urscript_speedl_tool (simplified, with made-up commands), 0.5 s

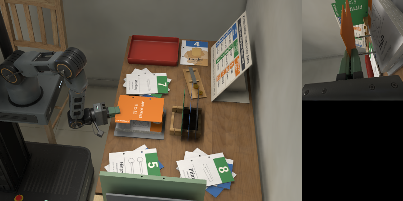R -151 1368 1231, 97 0 24, 0 100 0, 1. Base. Camera 1464, 0 73 69, 100 0 0

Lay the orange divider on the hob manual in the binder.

speedl(in_tool([0.005, 0.011, 0.004, 0.00, -0.02, 0.00]), a=5)
rq_move(254)
set_base([0.000, 0.000, 0.000])
